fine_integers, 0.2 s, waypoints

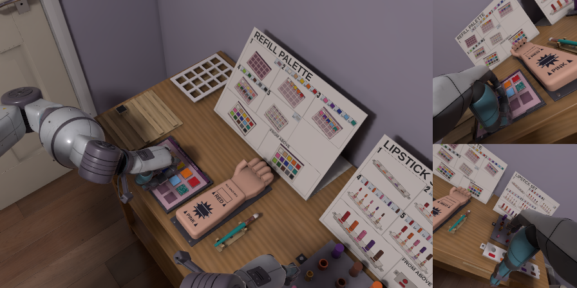R 626 -299 181, 0 0 -100, 100 0 0, 119, tips 21 -14 152, 30 130 154, 6 130 155. L 634 134 33, 12 8 -99, -99 -8 -12, 10, tips 24 -36 133, 26 -79 135, 9 -55 81. Camera 402 -493 1083, 33 49 -81, 83 -55 0
62608,-29878,18109,22212,22207,-29,11900,2126,-1354,15192,2996,12955,15362,573,13024,15453,63388,13420,3316,-22128,20327,-511,1044,2404,-3580,13273,2613,-7866,13492,888,-5461,8106

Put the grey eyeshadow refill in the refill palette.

62593,-29860,18141,22209,22210,2,11900,2125,-1353,15192,2996,12954,15362,572,13023,15453,62863,11816,2719,-22047,20254,-512,598,2408,-3820,13160,2620,-7549,13370,888,-5462,8095
